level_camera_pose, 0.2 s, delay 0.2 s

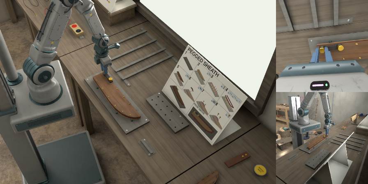R -197 1320 1326, 1 100 1, 52 0 -85, 18. Base. Camera 2190, -1 75 66, 100 1 0
R451830582501600501552500415018 B500500500

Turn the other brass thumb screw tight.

R451830581500600501464501407000
